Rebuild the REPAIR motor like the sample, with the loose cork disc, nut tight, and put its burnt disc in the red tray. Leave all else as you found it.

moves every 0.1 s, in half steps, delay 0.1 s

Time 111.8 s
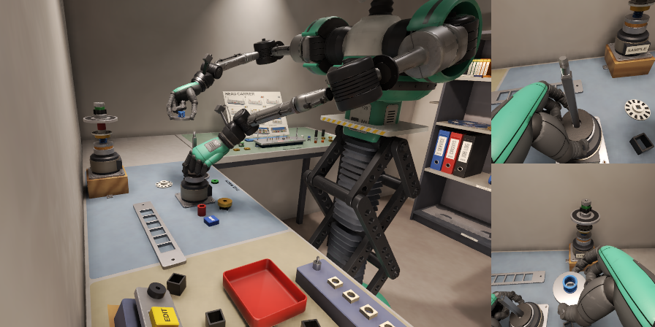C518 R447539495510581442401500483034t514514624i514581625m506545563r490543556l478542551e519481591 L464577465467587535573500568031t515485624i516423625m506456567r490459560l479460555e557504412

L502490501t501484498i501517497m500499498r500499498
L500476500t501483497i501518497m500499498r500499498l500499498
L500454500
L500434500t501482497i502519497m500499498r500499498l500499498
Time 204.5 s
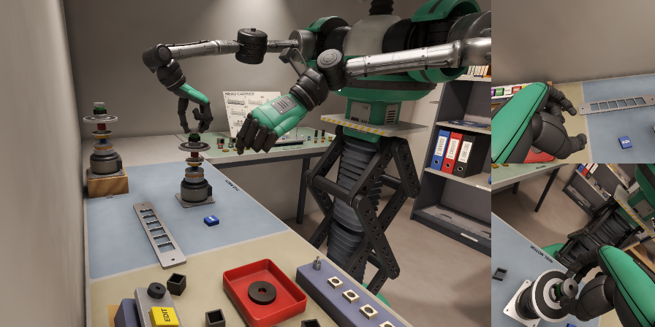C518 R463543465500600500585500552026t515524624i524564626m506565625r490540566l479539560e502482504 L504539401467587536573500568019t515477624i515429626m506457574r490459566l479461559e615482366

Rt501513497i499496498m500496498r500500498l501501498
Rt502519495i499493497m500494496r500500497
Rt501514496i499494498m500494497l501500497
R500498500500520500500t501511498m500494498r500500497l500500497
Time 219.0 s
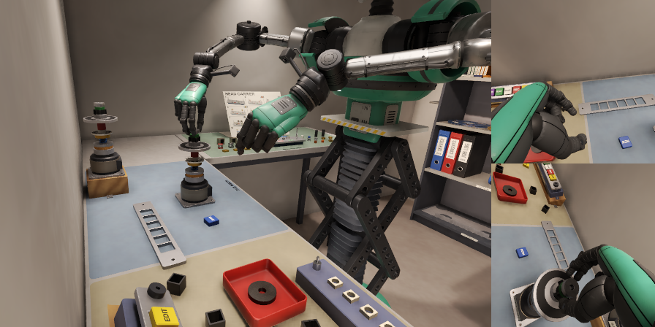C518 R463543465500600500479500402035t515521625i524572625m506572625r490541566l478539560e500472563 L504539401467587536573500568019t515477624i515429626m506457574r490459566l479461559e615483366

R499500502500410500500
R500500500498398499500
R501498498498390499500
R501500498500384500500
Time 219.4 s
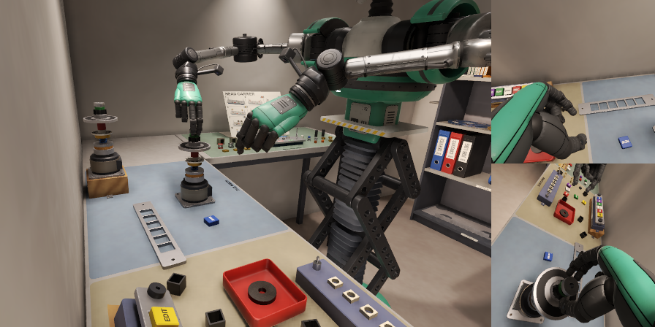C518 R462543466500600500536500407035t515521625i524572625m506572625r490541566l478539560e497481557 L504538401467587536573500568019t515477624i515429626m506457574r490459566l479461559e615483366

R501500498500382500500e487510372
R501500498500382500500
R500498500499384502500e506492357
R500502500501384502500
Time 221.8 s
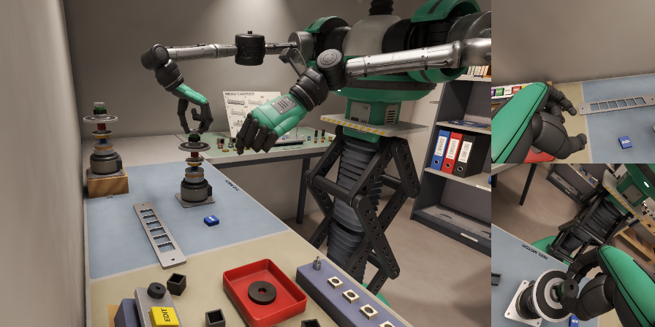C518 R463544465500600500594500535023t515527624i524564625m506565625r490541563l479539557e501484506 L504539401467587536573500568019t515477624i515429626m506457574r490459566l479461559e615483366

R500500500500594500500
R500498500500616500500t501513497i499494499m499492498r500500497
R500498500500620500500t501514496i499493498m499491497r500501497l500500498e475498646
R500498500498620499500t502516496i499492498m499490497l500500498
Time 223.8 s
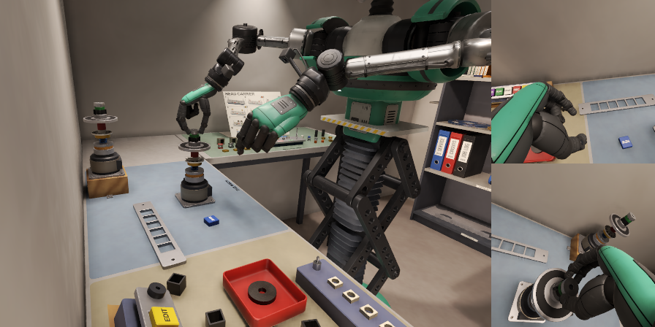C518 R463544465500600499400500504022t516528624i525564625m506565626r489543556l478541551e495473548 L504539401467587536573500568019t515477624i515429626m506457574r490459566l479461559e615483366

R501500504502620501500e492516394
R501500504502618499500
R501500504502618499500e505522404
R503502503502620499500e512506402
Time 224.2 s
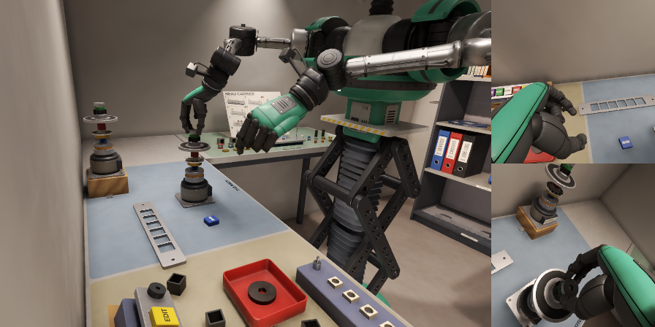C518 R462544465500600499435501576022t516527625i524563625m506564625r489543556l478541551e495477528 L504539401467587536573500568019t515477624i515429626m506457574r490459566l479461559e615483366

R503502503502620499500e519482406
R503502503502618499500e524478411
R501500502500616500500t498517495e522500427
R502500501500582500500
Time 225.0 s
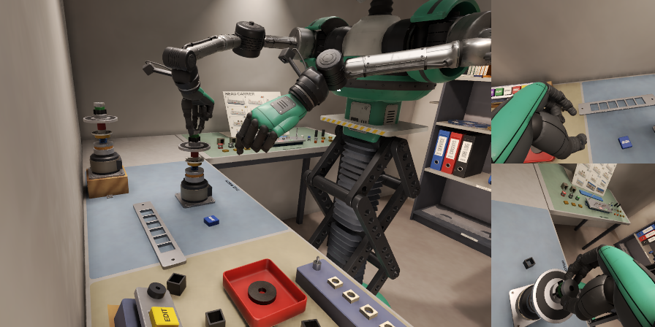C518 R462544465500600501529500596022t514526625i524563625m506564625r489543556l478541551e500477508 L504539401467587536573500568019t515477624i515429626m506457574r490459566l479461559e615483366

Rt500511497i499496499m500495498
R502500501498494499500t500502500i500499500m500499500
R502500501498482499500t500499500i500501500m500501500
R502500501498464499500t500499500i500502500m500502500
R502500501498432499500t499499500i500502500m500502500
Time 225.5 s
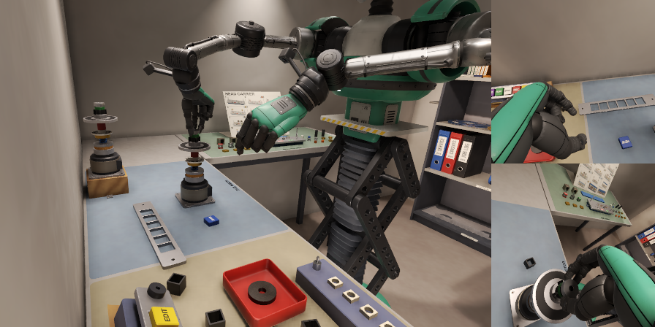C518 R463544465500600500522500598026t515524625i525564625m506565626r489543556l478541551e500476510 L504539401467587536573500568019t515477624i515429626m506457574r490459566l479461559e615483366

R500500500500404500500t499498500i500502500m500503500e488458544
R500500500500388500500t500496500i500506500m500506500r500499502l500499501
R500500500500384500500t500498500r500499504l500499503
R499498502498384499500t501499500i499505500r501497505l501497504e492454576
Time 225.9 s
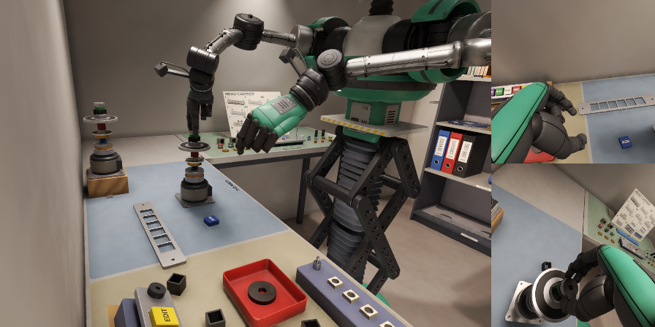C518 R463544465500600500457500590033t514521625i525569625m506570626r490542557l478541551e497468520 L504539401467587536573500568019t515477624i515429626m506457574r490459566l479461559e615483366

R499498502498384499500r500499506l501499506
R502498501500386500500l501500504
R504502501500386500500r500500504l500500502e503480596
R502500499498386499500r500500502l500500502
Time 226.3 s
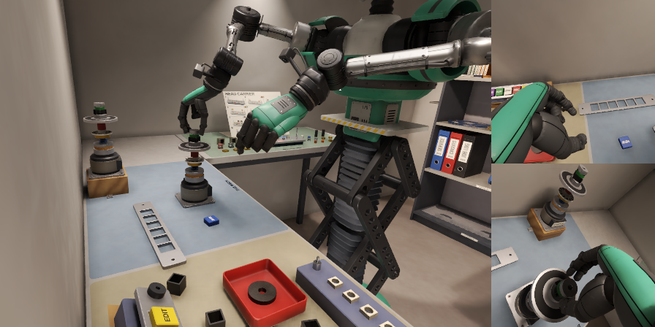C518 R463544465500600501405500531036t515521625i524572625m506572626r490541563l479539557e496461538 L504539401467587536573500568019t515477624i515429626m506457574r490459566l479461559e615482366

R502498501498384499500r500500502e510518608
R500498500498384499500
R499500504498388499500r500500501l501500501
R498500501498404499500t500501500e515502552
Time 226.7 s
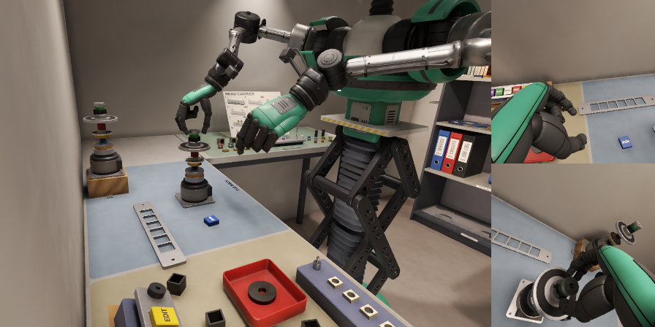C518 R463544465500600501412500453036t515521625i524572625m506572626r490541565l478539559e499464557 L504539401467587536573500568019t515477624i515429626m506457574r490459566l479461559e615482366

R498498501498420499500
R498498499498428499500
R496498499498432499500e501522513
R496498499498432499500e497550512 Le500502500
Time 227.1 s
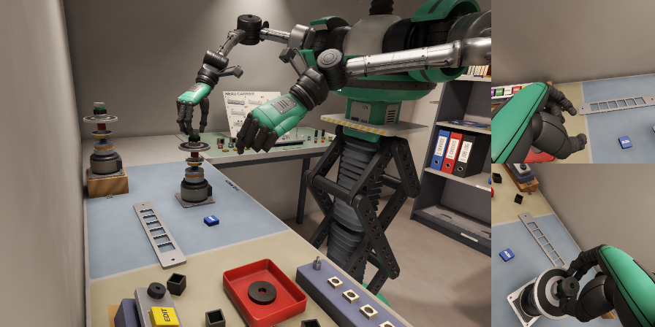C518 R463544465500600501451500413035t515522625i524572625m506572626r490540566l479539559e500465561 L504539401467587536573500568019t515477624i515429626m506457574r490459566l479461559e615482366

R498500501500432500500e495570509
R499500502500426500500e494576498
R499500502500412500500
R500498500498398499500
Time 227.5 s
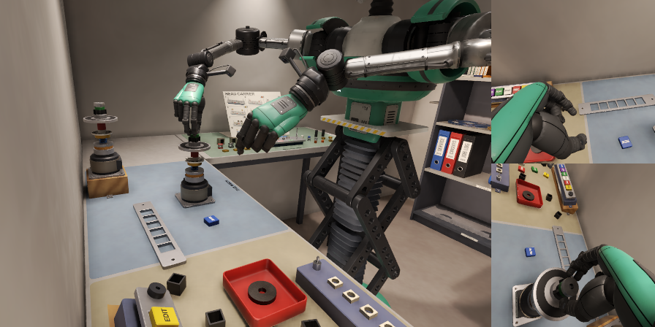C518 R463544466500600501498501400035t515522625i524572625m506572626r490540566l479539559e498479560 L504539401467587536573500568019t515477624i515429626m506457574r490459566l479461559e615483366

R501500498498390499500
R501500498498386499500
R501500498499384502500
R500500500499382502500e494504364
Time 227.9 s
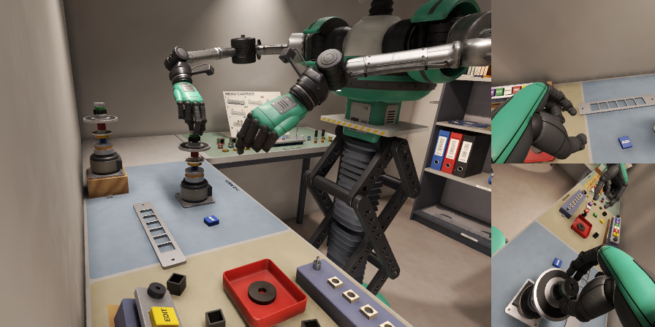C518 R463544466500600500568500426035t515522625i524572625m506572626r490540566l479539559e495485542 L504539401467587536573500568019t515477624i515429626m506457574r490459566l479461559e615483366

R500500500502382501500
R498498499502384501500e522490351
R501500498501384502500
R498498499501394504500
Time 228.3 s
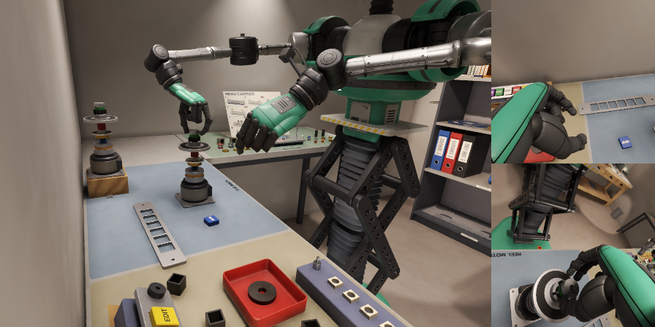C518 R463544465501600499600499498035t515522625i524572625m506572626r490540566l479539559e498484514 L504539401467587536573500568019t515477624i515429626m506457574r490459566l479461559e615483366

R498496499503432503500
R497496503503472503500
hold
hold
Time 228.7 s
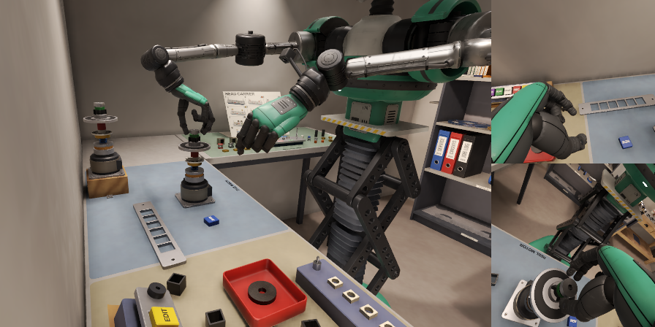C518 R463544465501600499593500537035t515522625i524572625m506572626r490540566l479539559e501484506 L504539401467587536573500568019t515477624i515430626m506457574r490459566l479461559e615483366

hold
hold
Rt500505500i500497500m500496500
Rt500506500i500495500m500494500
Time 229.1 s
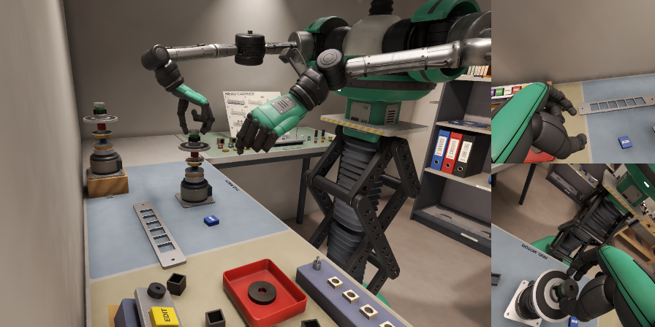C518 R463544465500600500593500537035t515522625i524572625m506572626r490540566l479539559e501484506 L504539401467587536573500568019t515477624i515429626m506457574r490459566l479461559e615483366

Rt500506500
Rt500501499i500495500m500494499
Rt500500499i500495500m500494499
Rm500499500
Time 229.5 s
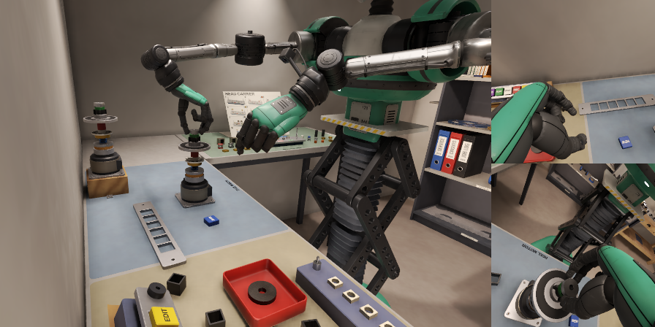C518 R463544465500600500593500537026t515525625i524566625m506566625r490540566l479539559e501484506 L504539401467587536573500568019t515477624i515429626m506457574r490459566l479461559e615483366

Rt500503500i500500499
Rt501514497i499496499m500495498r500500499l500500499
Rt502524493i499491497m500490495r500500497l500500497
Rt502521494i499491498m500490496l501500497
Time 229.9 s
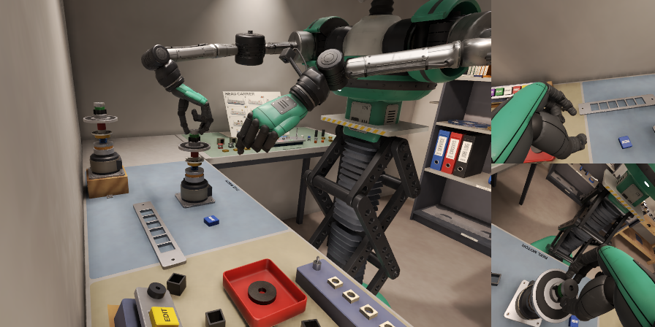C518 R463544465500600500593500537025t515525625i524565625m506565626r490540566l479539559e501484506 L504539401467587536573500568019t515477624i515430626m506457574r490459566l479461559e615483366

R500500500500510500500t503520494i499491497m499489496r500500497
R500500500502550501500t503520494r500500497l501501497
R500500500500590500500t503521494e471496585
R499498502500612500500r500500497
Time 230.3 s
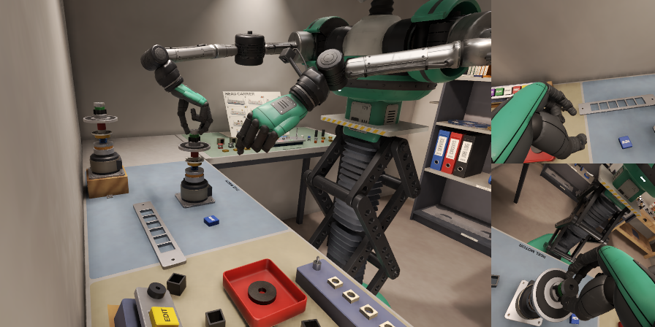C518 R463544465500600501599500517022t515527624i524564625m506564625r490540561l479540555e499484513 L504539401467587536573500568019t515477624i515429626m506457574r490459566l479461559e615483366

R499498502500618500500t502524492i498489497m500488495r500501497l500500498
R499498502498618499500t502526491i498488496m500487494l500500498e487496648
R501498502498618501500t503527490i498487496m500486494r500501497
R501498502498618501500l500501499
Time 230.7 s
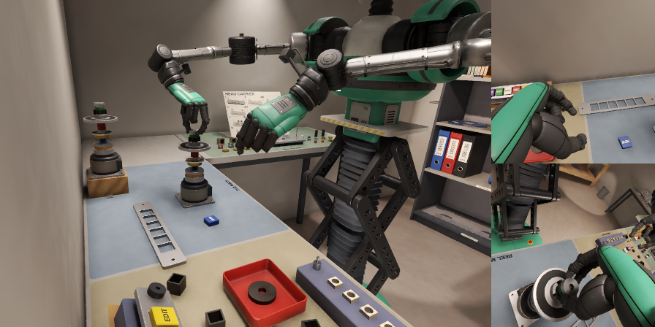C518 R463544465500600501581501441021t515528624i524564625m506565625r490541558l479540553e495483541 L504539401467587536573500568019t515477624i515429626m506457574r490459566l479461559e615482366

R502498501498616499500r500501498l500501499e518480617
R502498501498610499500i497487496
R501498502500604500500e520458570
R501498502499592502500r499501499l500501499
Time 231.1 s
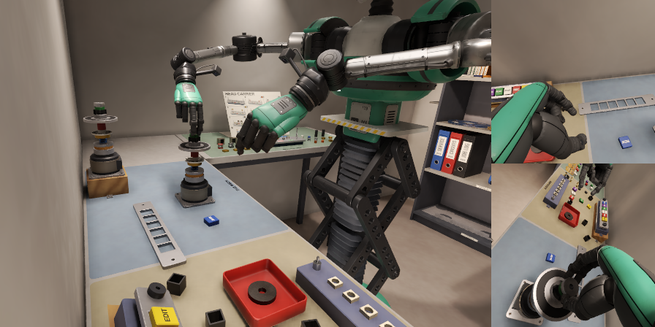C518 R463544465500600501515501401021t515528624i524564625m506565625r490542556l478541551e498478560 L504539401467587536573500568019t515477624i515429626m506457574r490459566l479461559e615483366

R501500502499582502500
R501500502500576500500
R501500502500576500500e504488507
R502500501500578500500e500512500
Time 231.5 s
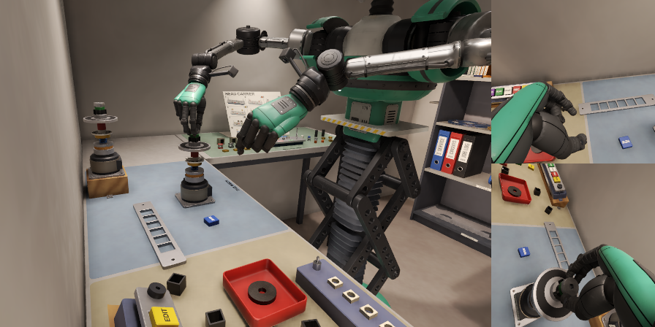C518 R463544465500600500459500409021t515529624i524565625m506565625r490543556l478542551e500472564 L504539401467587536573500568019t515477624i515429626m506457574r490459566l479461559e615483366

R502500501499582502500e496536493
R501498502501594502500
R499500502502606501500
R499498502502584501500t501526491i498485495
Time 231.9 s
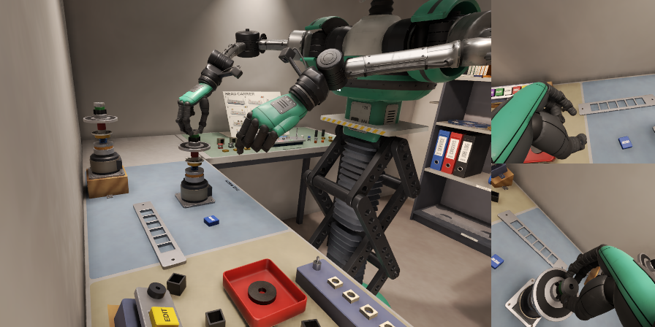C518 R463544465500600499415500448021t516529624i524565625m506565625r490543556l478542551e498477559 L504539401467587536573500568019t515477624i515429626m506457574r490459566l479461559e615483366

R499498502501542502500
hold
hold
hold
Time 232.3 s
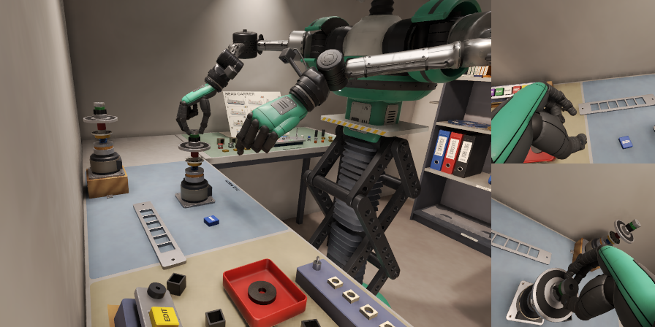C518 R463544465499600499404499474021t514528624i525564625m506565625r490543556l478542551e497478556 L504539401467587536573500568019t515477624i515429626m506457574r490459566l479461559e615483366

R501498502501524498500
R503498503501548498500
R505500504502560501500
R507500504502560501500
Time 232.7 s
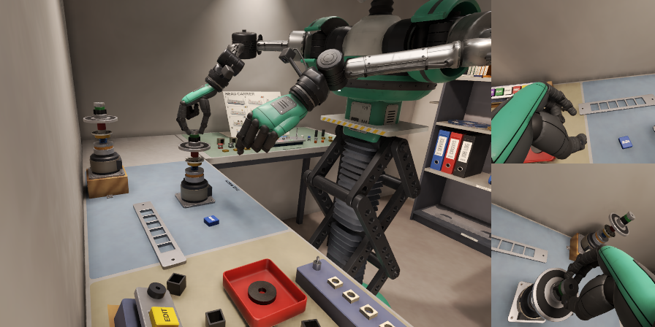C518 R463544465500600499400500494021t514528624i525564625m506565625r490543556l478542551e496479550 L504539401467587536573500568019t515477624i515429626m506457574r490459566l479461559e615483366

R510498503502562501500t504526490m499485493
R510500503501562498500
R508500500501562498500e496506439
R508498500502562499500
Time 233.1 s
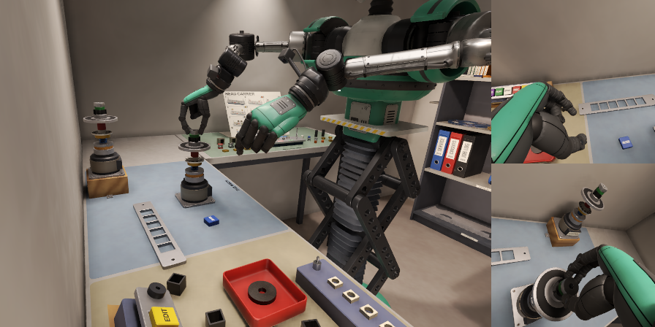C518 R463544465499600499406500535021t514529624i525564625m506566625r490543556l478542551e495481539 L504539401467587536573500568019t515477624i515429626m506457574r490459566l479461559e615483366

R506498500502562499500
R506500500501562498500e502510447
R506500500501562498500t506525491i496485495m500483493e504492447
R506500500501562498500e505476443
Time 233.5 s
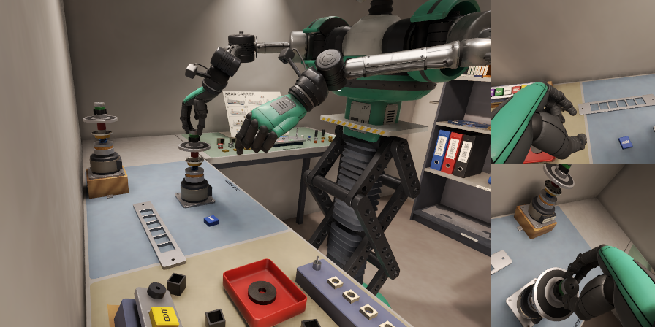C518 R463544465499600499430500571021t513529624i525564625m506566625r490543556l478542551e495482528 L504539401467587536573500568019t515477624i515430626m506457574r490459566l479461559e615483366

R507498498501562498500e508464440
R505500497501562498500e511466439
R503498497501562498500t509525491m499484493e513470444
R503498497501558498500e514478448
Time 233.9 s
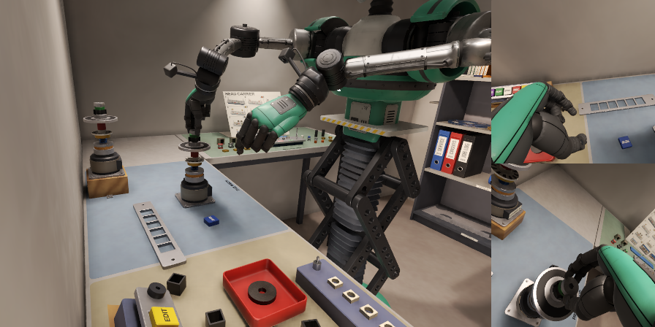C518 R463544465499600500465500594020t510530623i524564625m507566625r490543556l478542551e497475517 L504539401467587536573500568019t515477624i515429626m506457574r490459566l479461559e615482366

R505498497501538498500
Rt512525491
hold
hold
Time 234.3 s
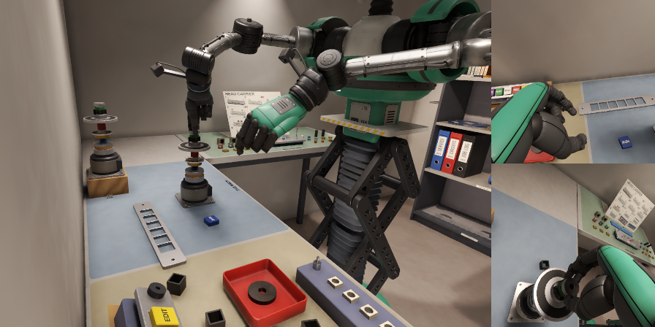C518 R462544465500600500486500599021t510529623i524564625m507566625r490543556l478542551e498474513 L504539401467587536573500568019t515477624i515429626m506457574r490459566l479461559e615483366

Rt507513497i498492498m499491497
Rt499500500i500499500m500499500
Rt500499500i500501500m500501500
Rt500499500i500502500m500501500
Rt501498500i499502500m500501500
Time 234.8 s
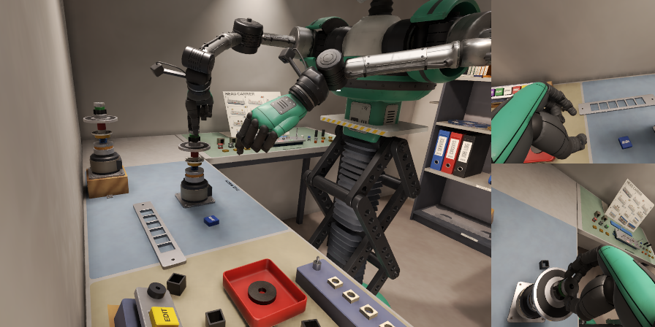C518 R463544465500600500486500599025t510528624i525567626m507568626r490543556l478542551e498474513 L504539401467587536573500568019t515477624i515429626m506457574r490459566l479461559e615483366

Rt500497500i499502500m500502500
Rt502492500i499507499m500508499r500499504l500499503
Rt503487501i499514499m500513499
Rt504485501i499518499m500514500r500498507l501498506
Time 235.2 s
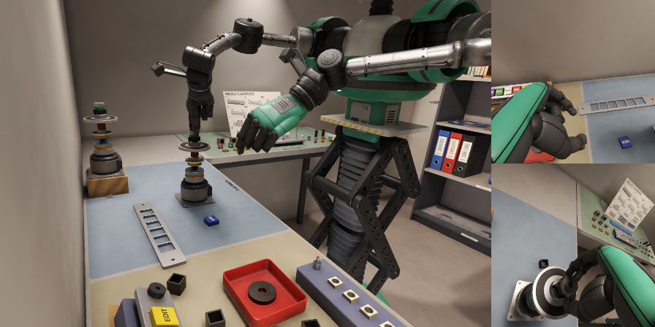C518 R463544464500600500486500599040t511520624i524575625m507576625r490542559l478541553e498474513 L504539401467587536573500568019t515477624i515429626m506457574r490459566l479461559e615483366

Ri500511500m499509500l501499503
Rt502494500i500503500r500500504l501498503
Rr500500502l501499503
Rr500500502
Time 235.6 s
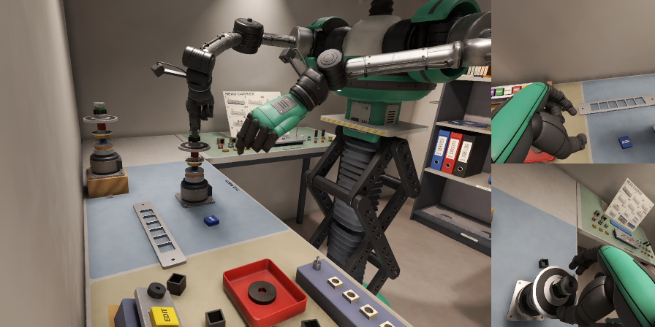C518 R463544464500600500486500599060t514510625i524585625m506585626r490541563l479539557e498474513 L504539401467587536573500568019t515477624i515429626m506457574r490459566l479461559e615483366

Rr500500502
Rl500500501
Rr500500501
R500498500
hold
R500488500
R500472500e501480502
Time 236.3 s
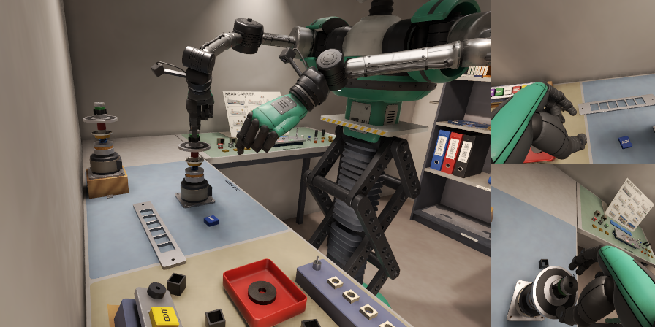C518 R463544464500600500486500599060t515510624i524585625m506585625r490541566l479539559e498474513 L504539401467587536573500568019t515477624i515429626m506457574r490459566l479461559e615483366

R504452509499494502500e500454516
R511436528499480502500e498432545
R521438553500464500500
R528454574501448498500
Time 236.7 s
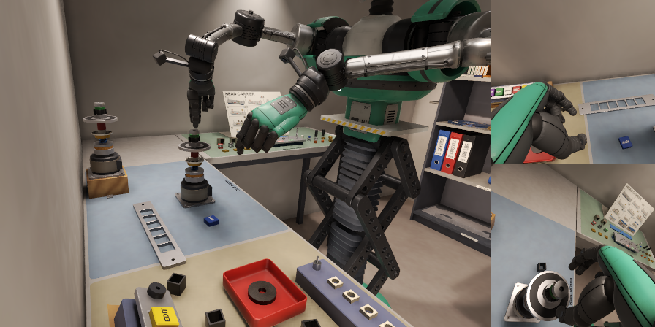C518 R464534467499600500478500597060t515510624i524585625m506585625r490541566l479539559e498462522 L504539401467587536573500568019t515477624i515429626m506457574r490459566l479461559e615483366

R532470588501438498500
R535478591500434500500
R536480589500434500500e522474632
R536480582502438499500e529492630
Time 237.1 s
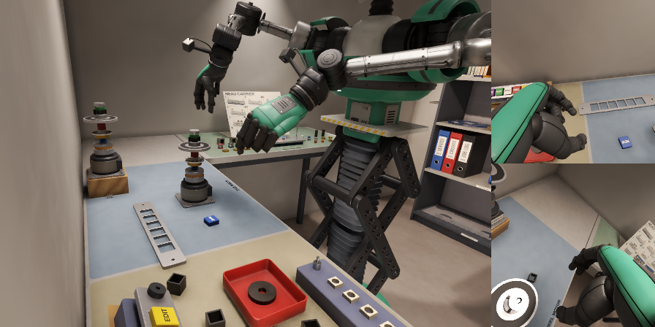C518 R470528485499600499439500579060t515510624i524585625m506585625r490541566l479539559e499456549 L504539401467587536573500568019t515477624i515429626m506457574r490459566l479461559e615483366

R531482569502448499500e531508614
R524488550500462500500
R515492529500476500500
R505496512
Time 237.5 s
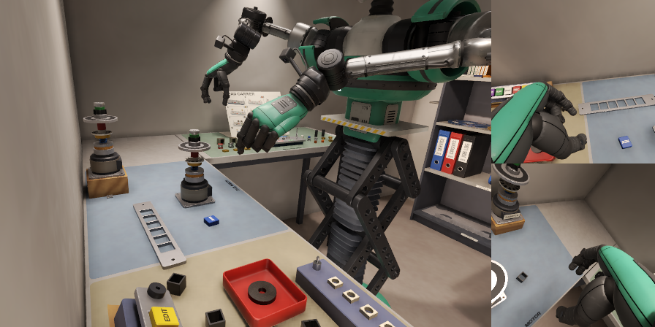C518 R476525498499600499416500555060t515510624i524585625m506585625r490541566l479539559e505458567 L504539401467587536573500568019t515477624i515430626m506457574r490459566l479461559e615483366

hold
hold
hold
hold
